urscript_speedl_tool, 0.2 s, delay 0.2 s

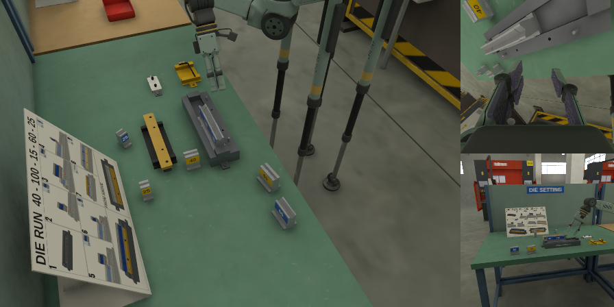R -37 694 900, 21 85 -48, 10 47 88, 46. Base. Camera 824, 0 75 66, 100 0 0

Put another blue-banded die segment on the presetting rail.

speedl(in_tool([-0.036, -0.169, 0.113, 0.01, -0.04, -1.06]), a=5)
rq_move(158)
set_base([0.000, 0.000, 0.00])
